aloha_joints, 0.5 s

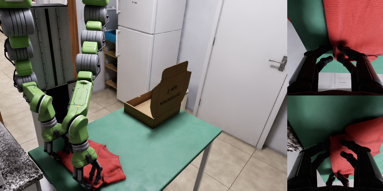R joints 11 -33 21 114 153 109 46, 356 -213 30, 24 10 -96, 0 99 11, 28, tips 18 -22 146, 18 22 146, -18 22 146, -18 -22 146. L joints -45 53 2 18 5 -71 -20, 571 -211 27, 31 -1 -95, 0 100 -1, 10, tips 18 13 146, 18 -13 146, -18 -13 146, -18 13 146. Torso joints 830. Base. Camera 1079 -525 747, -57 67 -48, 73 68 7
[-0.777, 0.932, 0.027, 0.321, 0.095, -1.234, -0.357, 0.08, 0.018, 0.013, 0.146, 0.018, -0.013, 0.146, -0.018, -0.013, 0.146, -0.018, 0.013, 0.146, 0.184, -0.568, 0.366, 1.991, 2.676, 1.900, 0.801, 0.22, 0.018, -0.022, 0.146, 0.018, 0.022, 0.146, -0.018, 0.022, 0.146, -0.018, -0.022, 0.146, 0.830, 0.000, 0.000, 0.000]

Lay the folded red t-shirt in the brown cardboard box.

[-0.787, 0.755, 0.210, 0.423, 0.136, -1.298, -0.353, 0.07, 0.018, 0.013, 0.145, 0.018, -0.013, 0.147, -0.018, -0.014, 0.146, -0.018, 0.014, 0.147, 0.233, -0.574, 0.393, 2.002, 2.656, 1.959, 0.730, 0.22, 0.018, -0.022, 0.146, 0.018, 0.022, 0.146, -0.018, 0.023, 0.146, -0.018, -0.023, 0.146, 0.831, 0.000, 0.000, 0.000]
